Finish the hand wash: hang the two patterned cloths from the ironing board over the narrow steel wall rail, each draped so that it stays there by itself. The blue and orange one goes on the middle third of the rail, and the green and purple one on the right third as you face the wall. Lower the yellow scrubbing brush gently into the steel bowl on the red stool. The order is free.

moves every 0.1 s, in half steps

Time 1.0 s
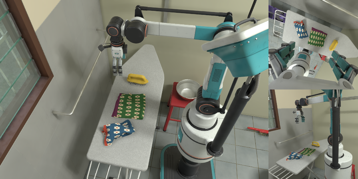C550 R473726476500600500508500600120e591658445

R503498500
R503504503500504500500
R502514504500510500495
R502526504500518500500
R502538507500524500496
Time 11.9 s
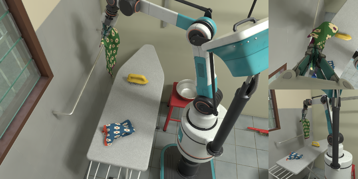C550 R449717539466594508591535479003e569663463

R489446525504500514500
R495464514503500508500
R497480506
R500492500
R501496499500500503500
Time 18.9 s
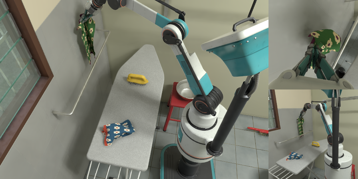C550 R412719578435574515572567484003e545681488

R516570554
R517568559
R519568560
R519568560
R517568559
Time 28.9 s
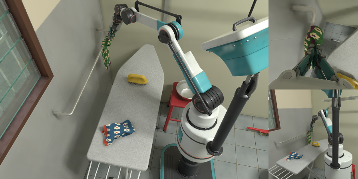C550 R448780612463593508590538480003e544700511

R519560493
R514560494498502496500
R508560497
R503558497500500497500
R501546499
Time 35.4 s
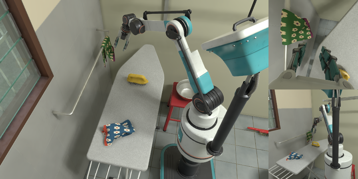C550 R465789592470595508593531478056e552684499

R490502392497498495500
R491502393497498495500
R491504393498500493500
R491504393498500493503
R490504392
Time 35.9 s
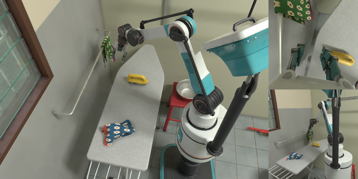C550 R462791563475597507594526479062e553675484

R491502393498500496500
R492502391497500495500
R492502391497500495500
R491504393497500495500
R491504393497498495504
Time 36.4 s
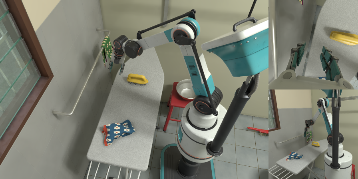C550 R459792533480598505595521478061e554670472

R491504393497498495500
R491502393497500495505
R491502393498500493500
R491504393
R490504392498500496500
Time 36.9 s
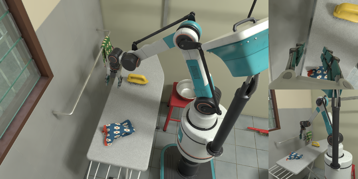C550 R456794504485599505596516478067e555667462

R491504393497500495500
R490504394497500495503
R490504394497498495504
R491504393497498495500
R493504394497500495500
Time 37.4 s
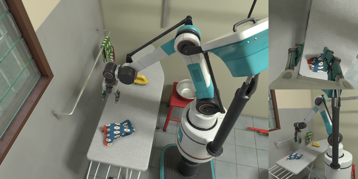C550 R453796474490599503597510478071e553667453

R491504396497500495500
R491504396497500495500
R490504394498500496503
R490504394498500496500
R491508398496500496500
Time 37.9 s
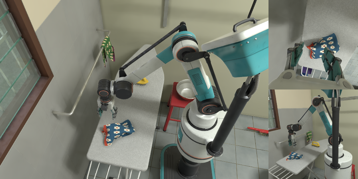C550 R450798445495600503597505478074e549668444

R493516403496498496500
R492530413497498495500
R494546425
R495560445497500497500
R499566465
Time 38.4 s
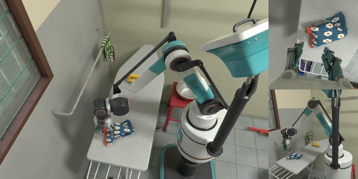C550 R448809422499600501598501479074e538675436

R500568482
R502564491
R503550497
R503532500
R503514503
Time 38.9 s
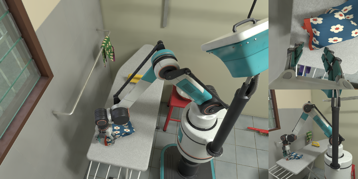C550 R448825419499600501598501478074e528682433

R503502503
hold
hold
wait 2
R502498504
hold
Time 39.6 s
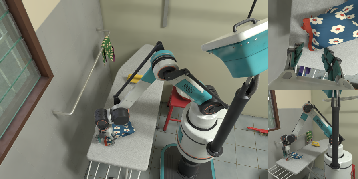C550 R448826420500600501598501478074e528683433

hold
hold
R501512501
R501526501
R503528500
R503522500
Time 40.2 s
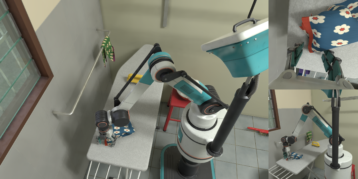C550 R448830419500600501598501478074e524685432

R504512501
hold
hold
hold
R501498501
R501500501
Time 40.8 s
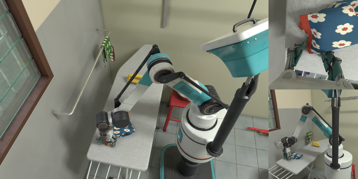C550 R448832419500600501598501478074e523687432

R501500501
R501500501
R501500501
R501500501
R501500501500500500487
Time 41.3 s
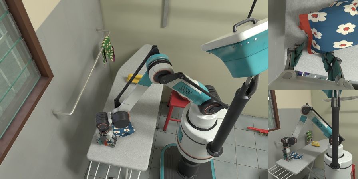C550 R448833419500600501598501478074e523687432

R504498501
R504498501500500500472
R506498503
R503500503500500500465
R503502503
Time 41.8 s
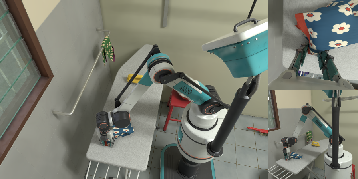C550 R449832419500600500598500479035e523687432

R504504501501500501490
R506502500501500501490
R504500501500500500490
R504500501500502500490
R506500500501502501493
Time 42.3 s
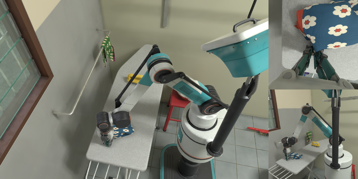C550 R450833419500600500598500478011e523687432

R506498500501500501494
hold
hold
hold
hold
R502482510
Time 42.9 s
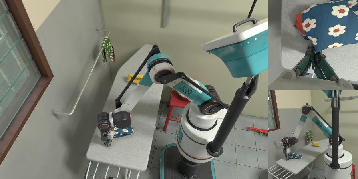C550 R450833419500600501598501478003e524686432

R502464518
R500446527
R500434533
R498426541
R497420548
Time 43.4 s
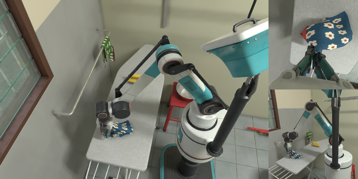C550 R449816428500600501598500478003e533678437

R496414553
R495412557500500500500
R496412558
R496410558
R495410560
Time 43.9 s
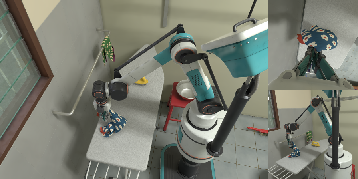C550 R448792443500600500598500478003e547669443

R495412560
R495412560
R495412560500500503500
R495414563500500506500
R497414564502500507500
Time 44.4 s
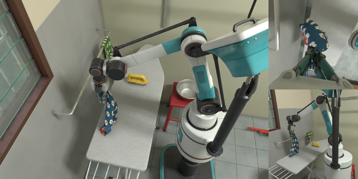C550 R446771457498600500598502478003e558665447

R495416565503500508500
R495416565503500508500
R497416567503500511500
R495418568502500513500
R496420571504500514500
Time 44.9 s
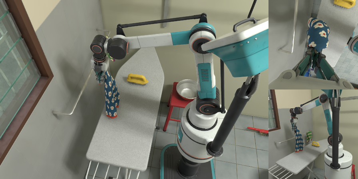C550 R445747477489599502597511478003e568662450

R496420571505500515500
R496420571504500517500
R497420572505500518500
R497420572505500518500
R497420570505500518500
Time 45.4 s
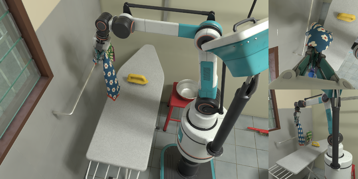C550 R443725497474596505594527479003e574661451

R496422571505500518500
R496422571504500517500
R497428564504500517500
R496438555505502515500
R498454538503502511500
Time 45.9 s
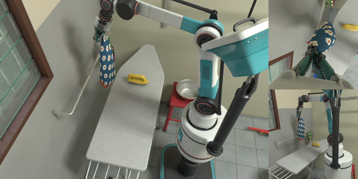C550 R442707514461592508589540479003e575660453

R499470526502500507500
R499484513
R502494504501500501500
hold
hold
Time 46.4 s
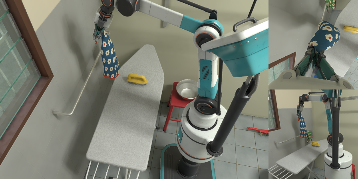C550 R442705516459591509589542480003e574661454

hold
hold
R503498497
R504498496
hold
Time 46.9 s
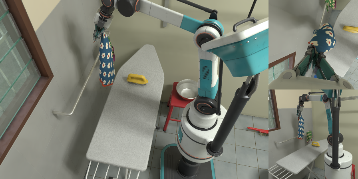C550 R442705516459591509589542480003e575661454

hold
hold
hold
hold
hold
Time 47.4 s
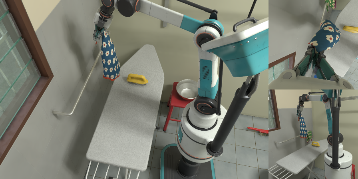C550 R442705516459591509589542480003e575661454

hold
hold
hold
hold
hold
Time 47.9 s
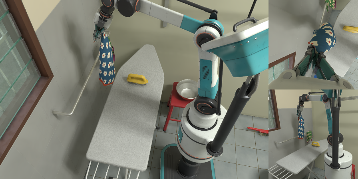C550 R442705516459591509589542480003e575661454

hold
hold
hold
hold
hold
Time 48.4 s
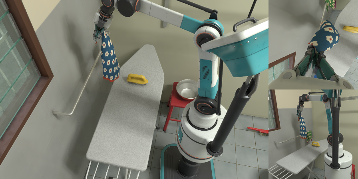C550 R442705516459591509589542480003e575661454

hold
hold
hold
hold
hold
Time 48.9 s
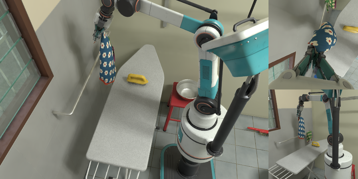C550 R442705516459591509589542480003e575661454

hold
hold
hold
hold
hold
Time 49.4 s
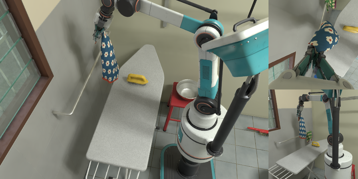C550 R442705516459591509589542480003e575661454

hold
hold
hold
hold
hold
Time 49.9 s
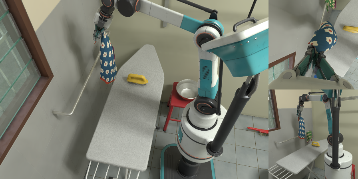C550 R442705516459591509589542480003e575661454

hold
hold
hold
hold
hold
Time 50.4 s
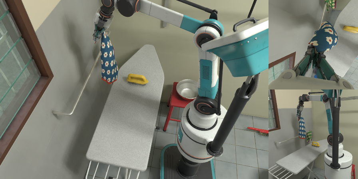C550 R442705516459591509589542480003e575661454

hold
hold
hold
hold
hold
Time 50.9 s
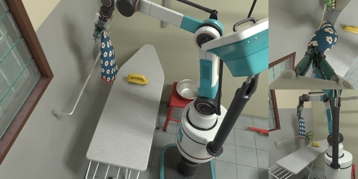C550 R442705516459591509589542480003e575661454

hold
hold
hold
hold
hold
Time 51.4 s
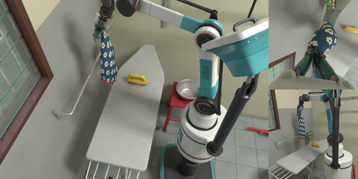C550 R442705516459591509589542480003e575661454

hold
hold
hold
hold
hold
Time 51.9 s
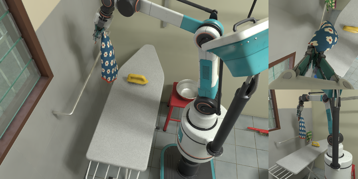C550 R442705516459591509589542480003e575661454

hold
hold
hold
hold
hold
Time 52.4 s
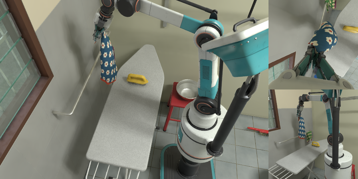C550 R442705516459591509589542480003e575661454

hold
hold
hold
hold
hold
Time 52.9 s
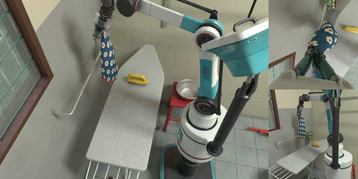C550 R442705516459591509589542480003e575661454

hold
hold
hold
hold
hold
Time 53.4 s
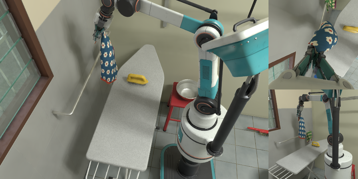C550 R442705516459591509589542480003e575661454

hold
hold
hold
hold
hold
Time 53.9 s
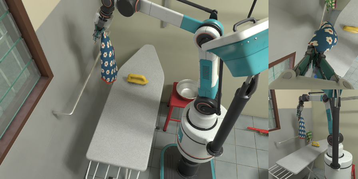C550 R442705516459591509589542480003e575661454

hold
hold
hold
hold
hold
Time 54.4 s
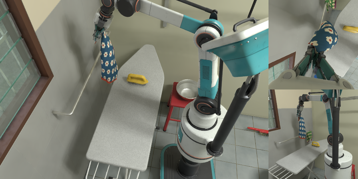C550 R442705516459591509589542480003e575661454

hold
hold
hold
hold
hold
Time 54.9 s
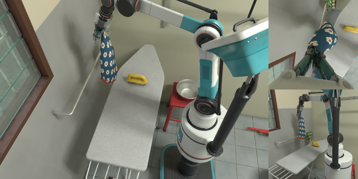C550 R442705516459591509589542480003e575661454

hold
hold
hold
hold
hold
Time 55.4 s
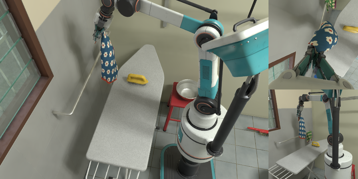C550 R442705516459591509589542480003e575661454

hold
hold
hold
hold
hold
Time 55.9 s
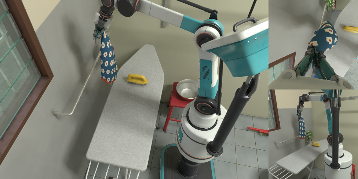C550 R442705516459591509589542480003e575661454

hold
hold
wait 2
R501494501503496500500
R497490506506490500500
R493486510510482501500
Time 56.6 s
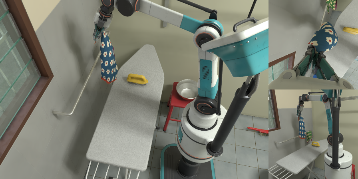C550 R441704516459591509589542484003e574661454

R491484513514476499500
R491482516517472499500
R490482518517470499500
R490482518517470499500
R490480518517470499500
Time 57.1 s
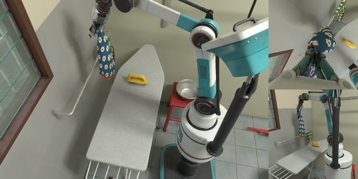C550 R438700521457590511590541514003e570662457

R490480518517468499500
R487480518517468499500
R487480518518470500500
R488480519518470500500
R487482518517470499500
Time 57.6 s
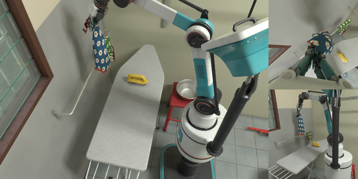C550 R434695526455588513581535546003e566663460

R483486517514472499500
R477490517514474499500
R473492519516474501500
R470494519514476499500
R470496519513478501500
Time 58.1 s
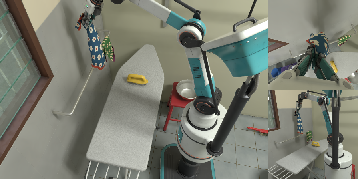C550 R426693532452587513567526570003e558667465

R467498516513478501500
R467498516511480499500
R467498516511480499500
R466500518513480501500
R466500518513480501500
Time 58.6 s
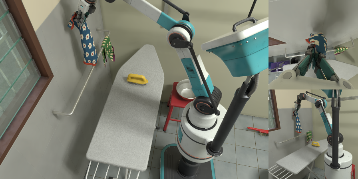C550 R416694537450586513552517584003e548673471

R467498516511480499500
R467498516510480501500
R468498515510480501500
R475498513510484501500
R483498507507490501500
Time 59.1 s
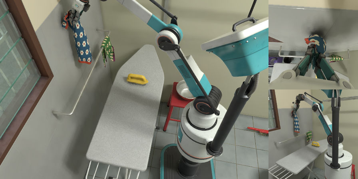C550 R407694542449585512535508593003e537682478

R494496500
R501496499501498501500
hold
hold
hold
